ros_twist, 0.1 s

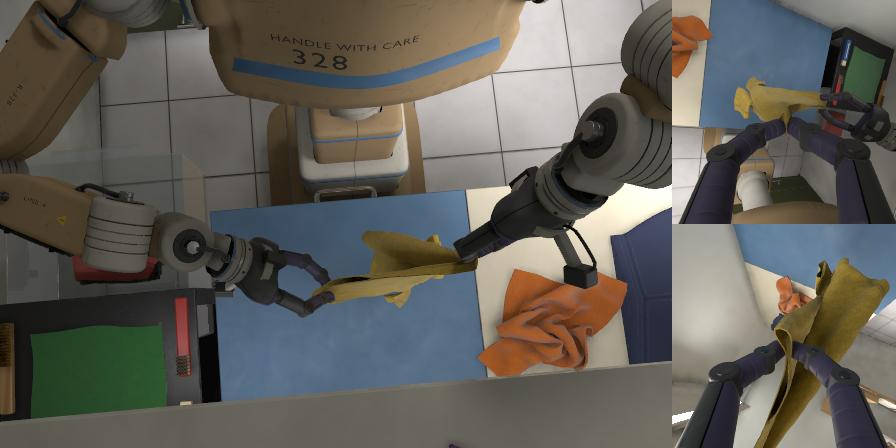R 392 -84 1159, 32 71 -63, -90 3 -43, 0, tips 0 -5 147, 0 10 148. L 360 96 1335, 27 -33 -91, 22 -90 39, 0, tips 0 10 145, 0 -5 144. Base. Camera 395 -70 1972, -12 1 -99, 8 100 0

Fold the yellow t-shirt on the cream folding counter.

right_twist: {linear: {x: -0.005, y: -0.024, z: 0.046}, angular: {x: -0.09, y: 0.09, z: -0.12}}
right_gripper: {position: 0.000}
right_thumb: {thumb_x: 0.000, thumb_y: 0.000, thumb_z: 0.000}
right_index: {index_x: 0.000, index_y: 0.000, index_z: 0.000}
left_twist: {linear: {x: 0.002, y: 0.026, z: -0.016}, angular: {x: -0.13, y: 0.13, z: 0.51}}
left_gripper: {position: 0.000}
left_thumb: {thumb_x: 0.000, thumb_y: 0.000, thumb_z: 0.000}
left_index: {index_x: 0.000, index_y: 0.000, index_z: 0.000}
cmd_vel: {linear: {x: 0.000, y: 0.000}, angular: {z: 0.00}}
